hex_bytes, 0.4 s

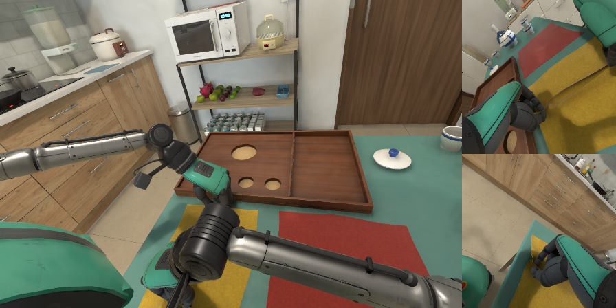R -165 411 151, -1 100 -4, -94 1 34, 0, tips 16 33 123, 17 52 124, 6 43 71, -10 41 63, -21 40 57. L -103 411 342, -1 100 -1, -96 -1 28, 0, tips 16 -37 123, 17 -52 123, 7 -44 69, -10 -40 61, -21 -40 55. Base. Head 39 24. Camera 425, -10 59 80, 98 17 0

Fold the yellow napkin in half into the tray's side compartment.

800800800800800800F4A8008008008008008007FF7FF80D8017FF80F8008008007FD7FE7D9800800800FFF8008008008008008008017FE7CE8017F27E48007FA7DB800800800800800
